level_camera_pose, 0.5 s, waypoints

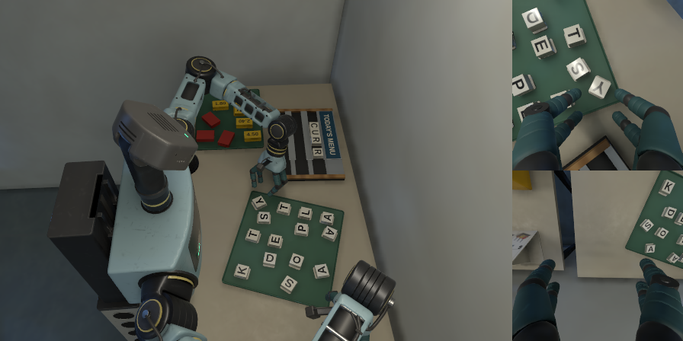R 183 860 245, 0 100 0, -8 0 100, 112, tips 19 -66 131, 19 66 131, -19 66 131, -19 -66 131. L 34 1083 754, -21 93 -30, -81 1 58, 44, tips 19 30 131, 19 -30 131, -19 -30 131, -19 30 131. Base. Camera 1162, 0 80 60, 100 0 0
R546715311500600500492500600112t500500500i500500500m500500500r500500500 L508771438479593470419501558044t500500500i500500500m500500500r500500500 B500500500

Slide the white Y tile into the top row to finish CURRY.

L500774431467593482452500588044m500499500
